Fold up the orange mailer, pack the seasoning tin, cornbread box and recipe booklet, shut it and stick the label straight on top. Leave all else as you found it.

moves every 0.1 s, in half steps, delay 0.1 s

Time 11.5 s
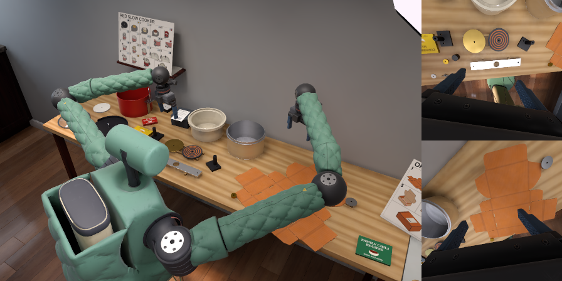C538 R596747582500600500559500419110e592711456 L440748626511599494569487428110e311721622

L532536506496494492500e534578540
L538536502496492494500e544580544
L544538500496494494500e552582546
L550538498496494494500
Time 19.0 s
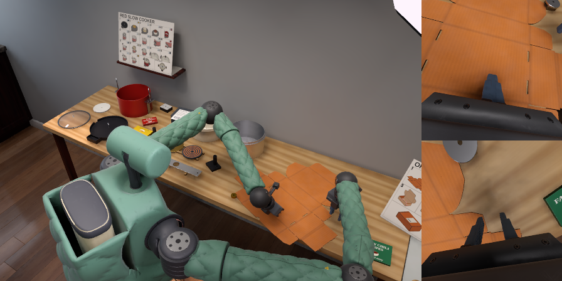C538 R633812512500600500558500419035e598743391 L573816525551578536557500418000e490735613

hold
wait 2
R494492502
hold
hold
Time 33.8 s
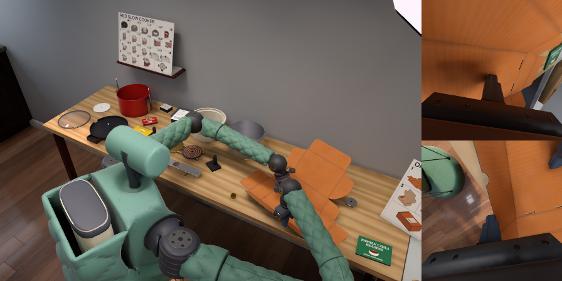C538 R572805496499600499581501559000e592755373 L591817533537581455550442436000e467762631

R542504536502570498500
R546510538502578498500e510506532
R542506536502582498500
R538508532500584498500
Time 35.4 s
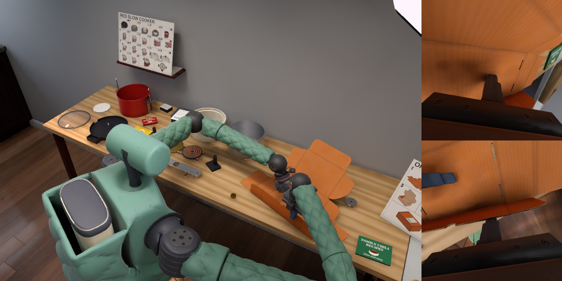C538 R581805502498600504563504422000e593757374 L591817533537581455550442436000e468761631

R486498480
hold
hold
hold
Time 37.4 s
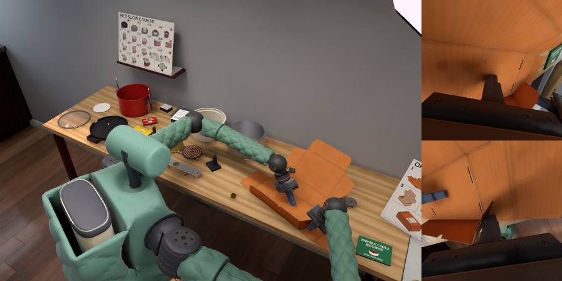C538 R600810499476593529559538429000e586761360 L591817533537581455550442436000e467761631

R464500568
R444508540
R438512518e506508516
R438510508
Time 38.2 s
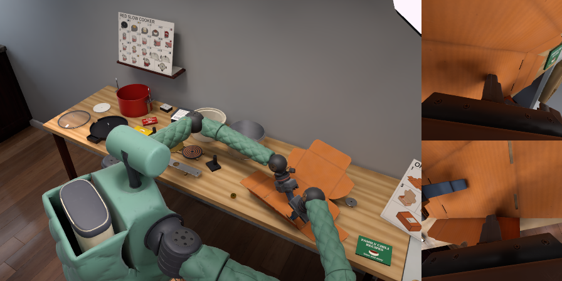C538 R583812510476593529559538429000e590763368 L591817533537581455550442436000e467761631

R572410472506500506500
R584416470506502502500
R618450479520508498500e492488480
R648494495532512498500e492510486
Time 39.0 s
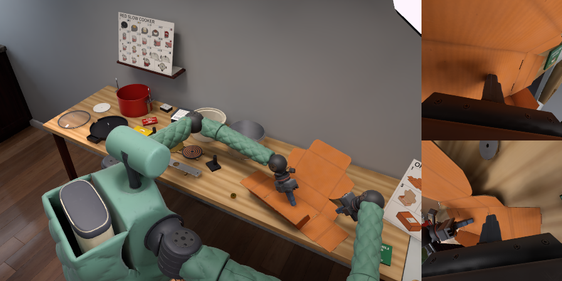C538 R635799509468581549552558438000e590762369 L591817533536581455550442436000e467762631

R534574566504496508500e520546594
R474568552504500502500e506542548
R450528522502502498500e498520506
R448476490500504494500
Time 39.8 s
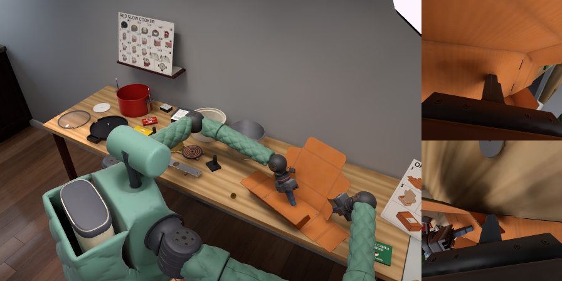C538 R627807515471582549553557437000e591766374 L591817533537581455550442436000e467761631

R428502522488504480500
R432510526488504480500e510490524
R448514536490504482500
R462518546494502484500
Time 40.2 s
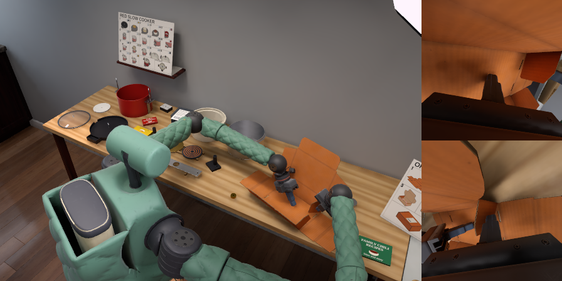C538 R613808520486589543558542431000e591763373 L591817533537581454550442436000e467762631

R478522556496502488500
R490520558498502492500
R496516550
R498504532 L496514496
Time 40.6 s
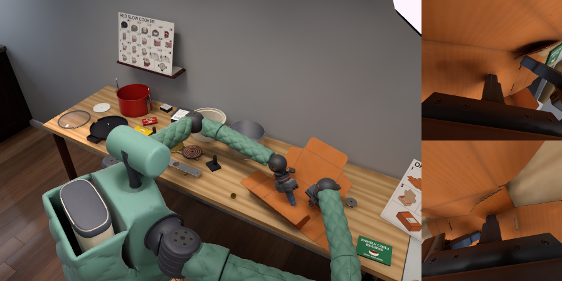C538 R609813531493591540560536429000e594764383 L591817533537581455550442436000e467762631

R498462480496498500500 L496502498502496502500e510496494
R498426436492498500500 L494490500500494502500
R498438444492498500500 L494488500500496502500
R496472478 L496490500
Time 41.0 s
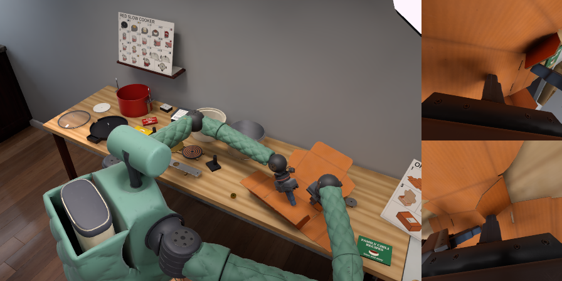C538 R610804525493593537561533428000e594762381 L590816533537582455552442437000e467760631

hold
hold
hold
hold
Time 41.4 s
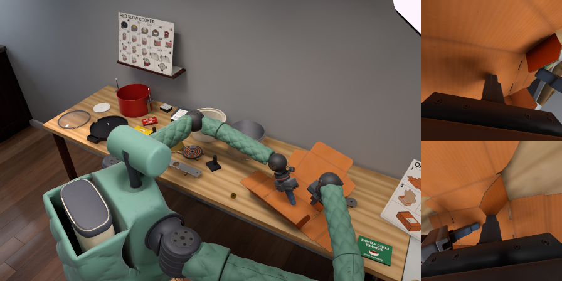C538 R609803525493593536561533428000e594760380 L590815534537582456552442437000e467759631

R496498498 L496496498
L496496496
L498496496
L498496498
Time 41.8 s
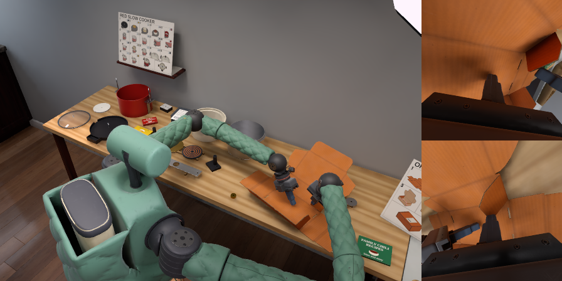C538 R609803524493593536561533428000e594760380 L590815533537582456552443437000e467759631

hold
hold
R502460460490500498500e500474492 L464486528506500504500
R498428428480498496500 L432474556512500510500
R462444460478496500500 L416464568514500510500e444458536
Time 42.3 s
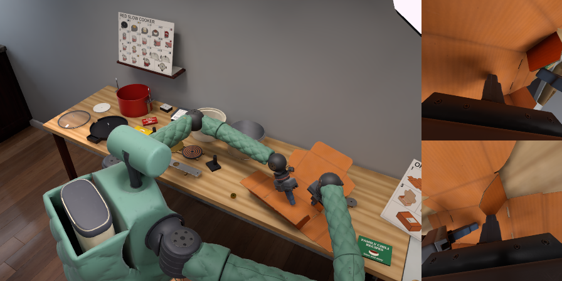C538 R610801521493594533561530427000e594758378 L588815535535583457553444436000e465757632

R424496516482494508500 L416466566514500510500
R414544556488494514500 L418472568510500510500
R420572570494496516500 L416482562508500510500
R432582564502498512500e510546564 L412488556e424486532
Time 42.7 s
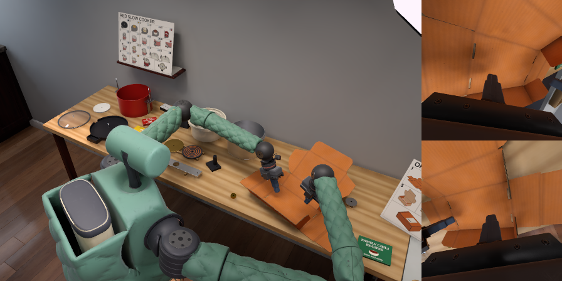C538 R596800523486597520563525426000e597759388 L568807551529590466557455431000e446748643

R448568548506500506500e504540544 L408492548e416492530
R468550526e502530530 L402492545
R484536508502500502500 L402494543
R496524502 L410500520502500502500
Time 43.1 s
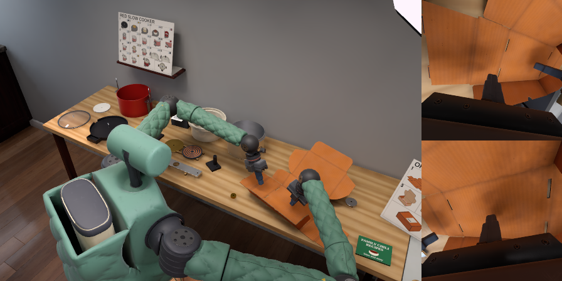C538 R587814532482596522562529427000e597764393 L549806561528590467558457430000e426746650

R500518500 L416508490504500504500
R500514500 L426516456506500506500e488502502
R500516498 L434520438506500506500e506500500
L460512456504500504500
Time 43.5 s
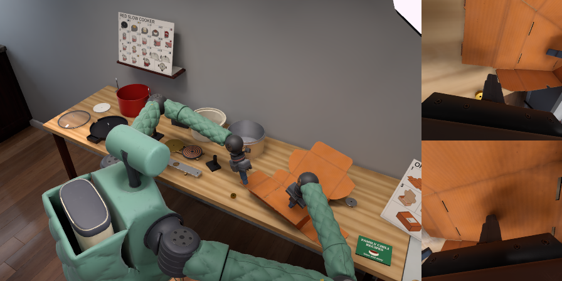C538 R586817532481596523561529427000e597765393 L533808559526592470559460430000e419746651

R500514500 L486504484
R500514500
hold
hold
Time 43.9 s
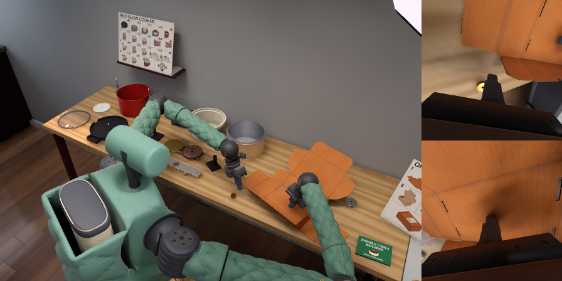C538 R586817532481595523561530427000e597766393 L528810554524593471560462429000e420746651

hold
L500498498
L502498500
hold
hold
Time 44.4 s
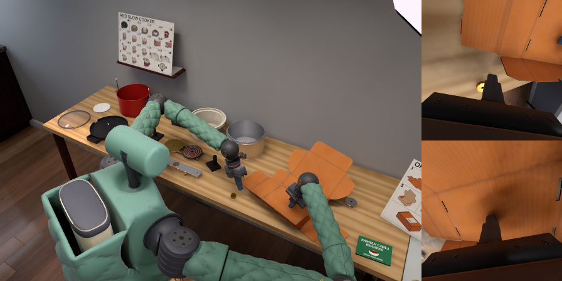C538 R586817532481595523561530427000e597766393 L528810554524593471560462429000e420746651

hold
L516508472
L534518446
L542524436e588514476
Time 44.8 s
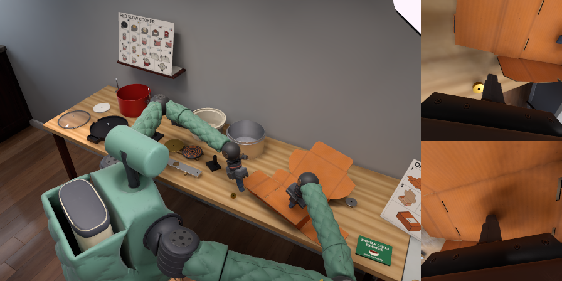C538 R586817532481595523561530427000e597766393 L531811550524593471559462429000e423747650

L542520450
L546502516
L550482578500500500500
L558470568
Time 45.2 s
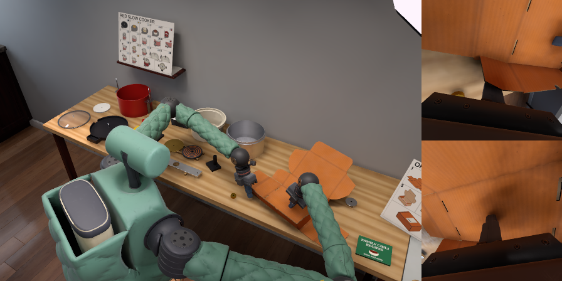C538 R586817532480595523561530427000e597766394 L541814548524593472560463429000e436748647

L570468522e548486484
L582478484e578488472
L586488468
L562500452
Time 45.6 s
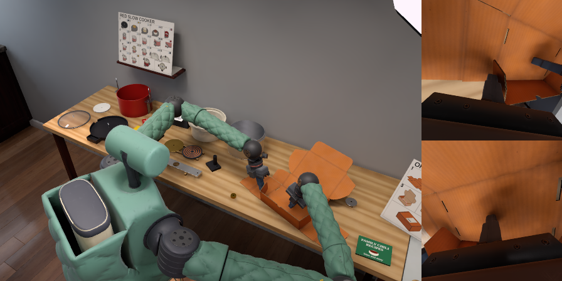C538 R586817532481595523561530427000e597766393 L557809551523593471560463429000e442746645

L530512440
L508514438
L498514442e542510478
L496510454e528506486
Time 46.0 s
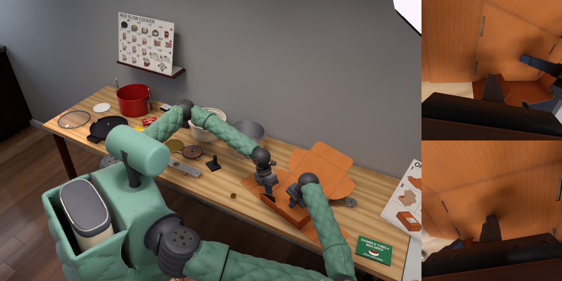C538 R587817532481595523561530427000e597766393 L563812538524593472560463429000e457747638

L496498470
L494462514496500496500
L488432556492500494500
Re500510506 L484410584492500494500e426476536
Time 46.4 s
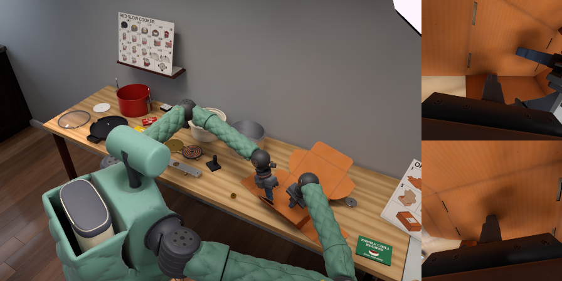C538 R587817532480595523561530427000e597766393 L562808538525592470559461430000e458746638

L482414582e436470528
L488446550
L494480516
hold
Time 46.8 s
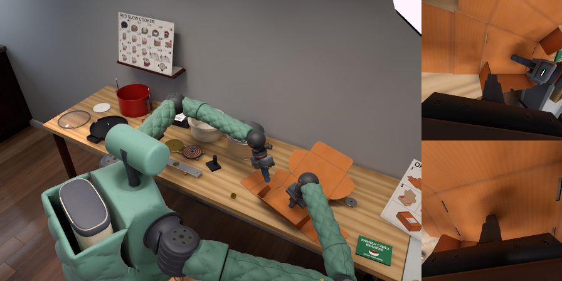C538 R587817532481595523561530427000e597765393 L560794551527591467558457430000e444740644

hold
hold
hold
L498498502
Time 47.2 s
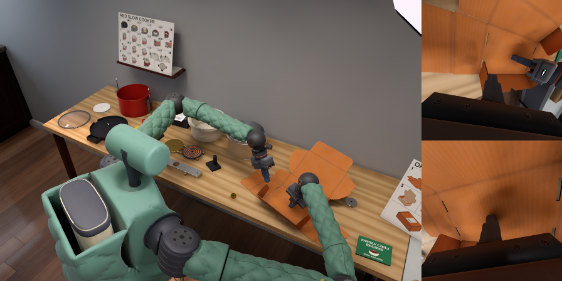C538 R587817532481595523561530427000e597765393 L560794551527591467558458431000e444741644

hold
hold
L496498500
hold
hold
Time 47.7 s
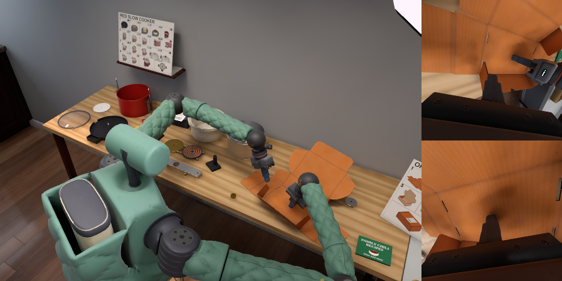C538 R587817532481595523561530427000e597765393 L560794551527591467558458430000e444741644

L512504570498492480500
L529512640496488464500
L545522674488494474500e418556524
L565530660482504492500e480550504
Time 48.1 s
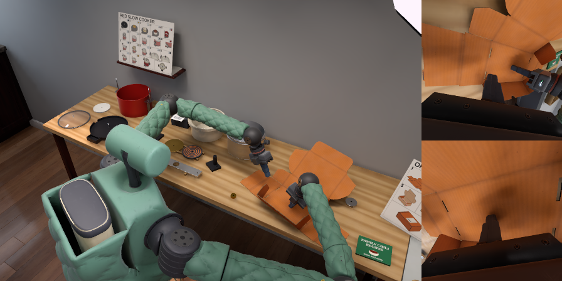C538 R587817532481595523561530427000e597765393 L563795566540586468555450434000e432746648

L585546630482506498500
L586560588486504498500
L568570522492502496500
L548568470496500496500e554548476
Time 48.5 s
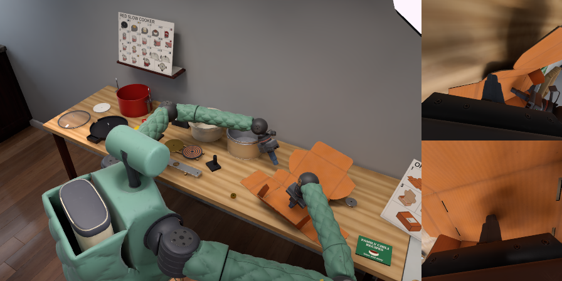C538 R587817532481595523561530427000e597766393 L579805593541580456551440439000e433757647

L514522450e530512488
L482470454506498498500
L460456448512496500500
L450470434514494502500
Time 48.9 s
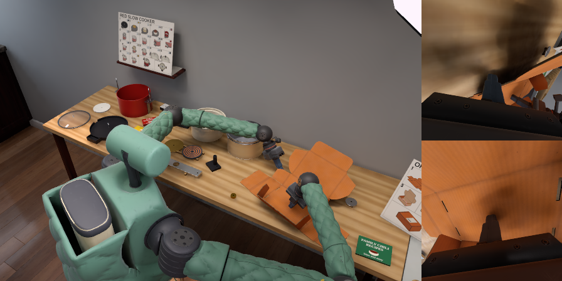C538 R587817532481595523561530427000e597765393 L583811587543579456550438439000e438759645

L466482428518494506500
L490488428522496508500e554456484
L506498424524496510500
L512506428524496510500
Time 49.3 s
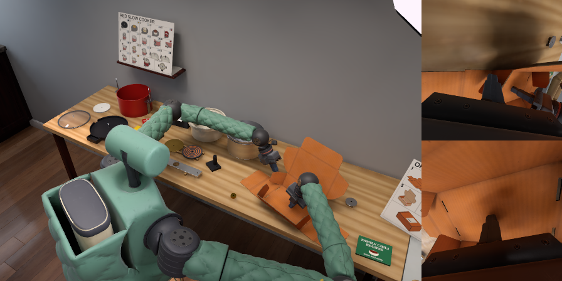C538 R587817532481596523562530427000e597766393 L577806572542585468555448434000e441750645

L524516442520496506500
L536522456516496504500
L544528468512498502500e570502464
L550526476508498500500e568506462
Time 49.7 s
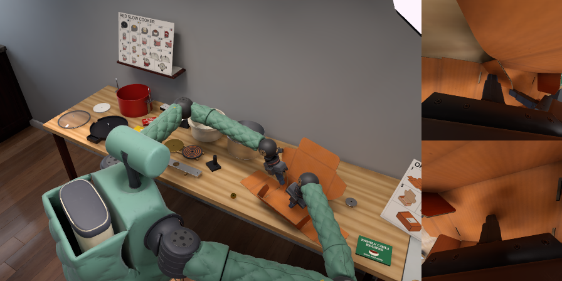C538 R587817532481595523561530427000e597766393 L583810559538591484560463429000e460744637

L544520486
L526508494504506502500
L476466504514536510500
L432426510524570518533
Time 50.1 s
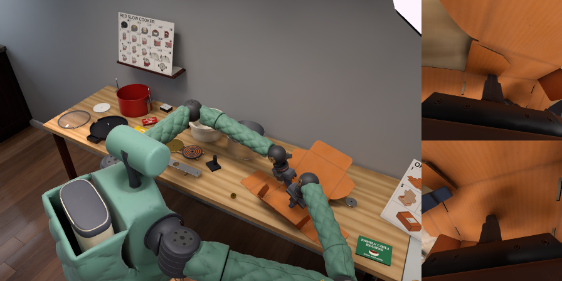C538 R587817532481595523561530427000e597765393 L591813557537592487559466427000e466745633

L412402518526590524500e484430506
L412410520524594526540e488438502
L442432522520596524540e506460492
L484466520512596518531e528492482
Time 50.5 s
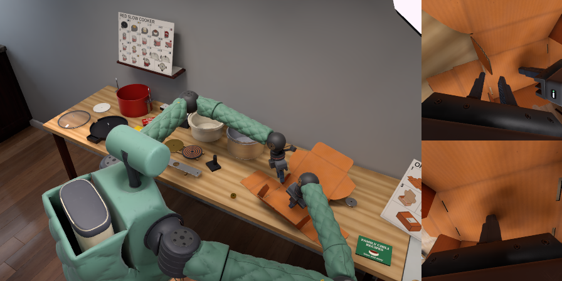C538 R587817532481595523561530427000e597765393 L575797560515598489509487401039e462731635

L512488520504596516540e542512476
L522494520500596514538e548516472
L520492518498594512500e546516472
L512494512498562508500e534510478
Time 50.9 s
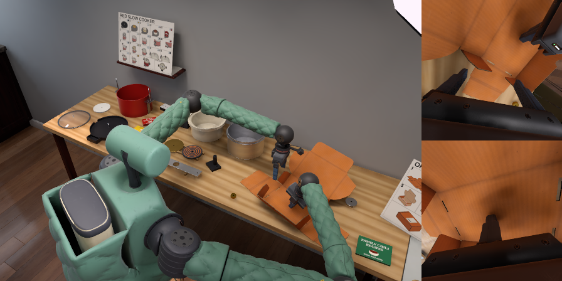C538 R587817532481595523561530427000e597765393 L576792564495599490443489418109e468730631

L502496506500522502500e516508490
L496496502500504500500
hold
L498500498
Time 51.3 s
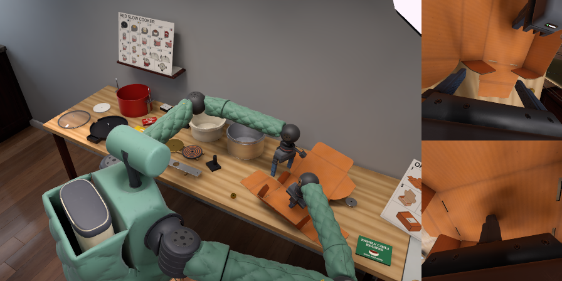C538 R587817532481595523561530427000e597765393 L577792566489599491423486438108e471731629

L498514496
L494528492502500498500
L490528492
L486516490
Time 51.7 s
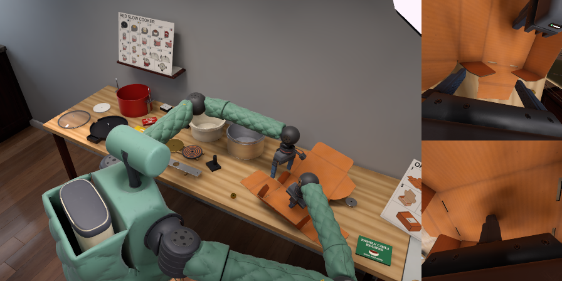C538 R587817532481595523561530427000e597765393 L577796564490599492423487438108e471733629

L470504478502498496500
R498512500 L448504460504498494500e484496510
R500498502 L440512454500498500500
R504478500 L442518454492498508492
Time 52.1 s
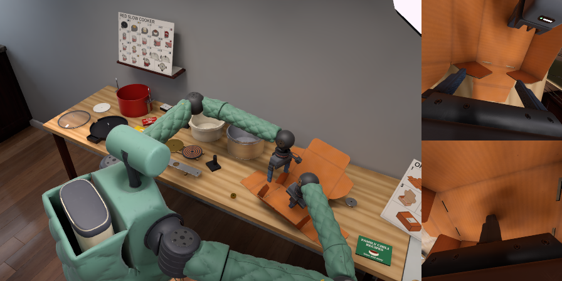C538 R587817532481595523561530427000e597765393 L571796560494600495423492436109e468731631

R520440482498500496500 L462520470494498506500
R536402460494500494500 L482518488500500500479
R552390432492500494500e498442462 L498514496
R568394412492500494500 L508516498502500498489
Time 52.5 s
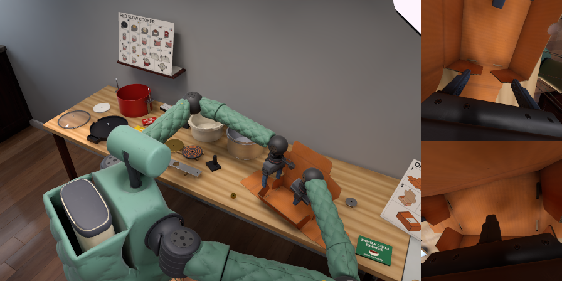C538 R591806528483596521562527426000e597761390 L564798554493600494424491436087e467732632

R581432398490500492500 L514518500504500496500
R589474394486500490500 L516520500506500494496
R585516398484500488500e482494446 L516524502508500490500
R578538408484500488500e484498456 L514526504508500488500
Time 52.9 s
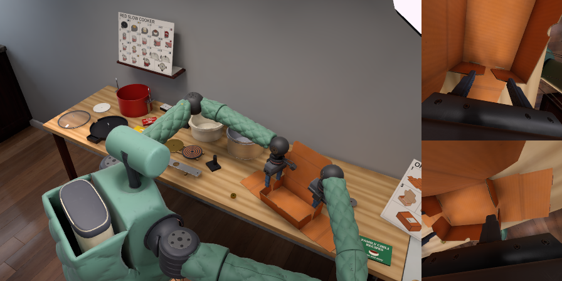C538 R608792507489598514563518425000e594752376 L567799553495600496424494436069e469732631

R572554412486500488500e484504460 L508528504506500492500
R568560416488500488500 L502530504
R564562418490500490500
R558566422492500494500
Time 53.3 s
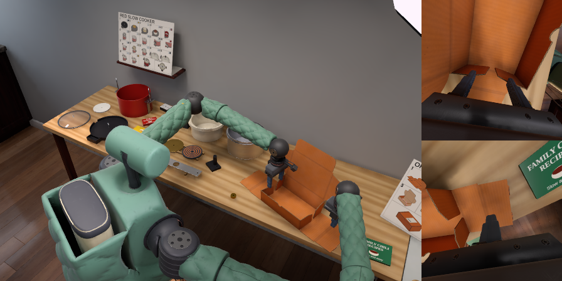C538 R626804485498600504564504424000e588753362 L569799553501600501424502436068e469731630

R534542454494500496500
R512516482
hold
hold
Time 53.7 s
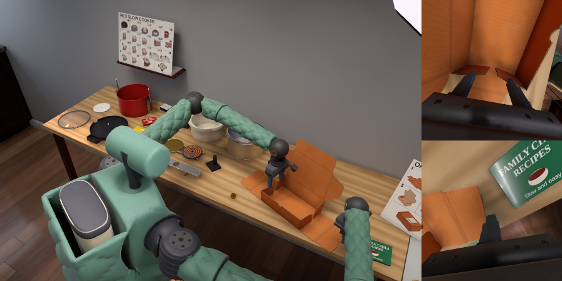C538 R633812477500600500564500424000e587754359 L569799553502600501424502436068e469731630

hold
hold
R498496502
R498496504
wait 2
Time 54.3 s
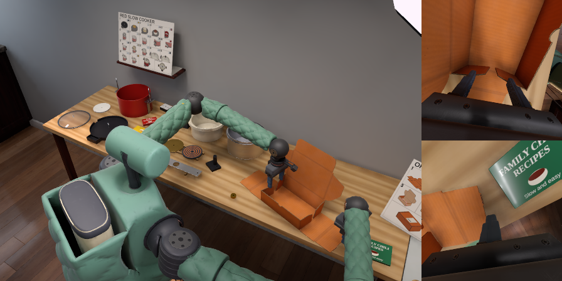C538 R633812477500600500564500424000e587754360 L570799553502600501424502436068e469731630

R498496502
hold
R496504500 L494528504498500502497
R494518496 L494530504
R492528496 L494530504500500502492
R492526502 L494532504
